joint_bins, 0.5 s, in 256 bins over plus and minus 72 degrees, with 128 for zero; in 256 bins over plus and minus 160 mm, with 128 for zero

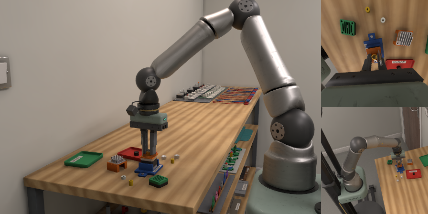R joints 43 28 61 119 -32 51 -48, 458 54 67, 0 0 -100, 100 -10 0, 17. Torso joints 432. Camera 59 998 414, 35 -92 -20, -93 -36 0

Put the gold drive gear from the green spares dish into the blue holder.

128 128 128 128 128 128 128 64 128
